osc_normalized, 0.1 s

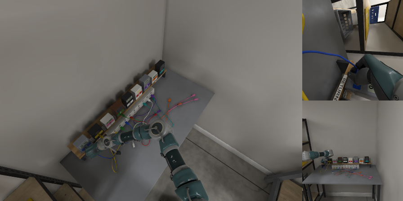R 648 -405 122, 62 -33 -72, 47 88 0, 0, tips 22 45 122, 17 51 125, 6 45 63, -10 43 56, -22 42 51. Base. Camera 225 -186 1119, 7 -55 -83, -99 -13 0

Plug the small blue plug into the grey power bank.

[0.000, 0.000, 0.000, 0.000, 0.000, 0.000, 1.00, 0.000, 0.000, 0.000, 0.000, 0.000, 0.000, 0.000, 0.000, 0.000, 0.000, 0.000, 0.000, 0.000, 0.000, 0.000, 0.000, 0.000, 0.000]
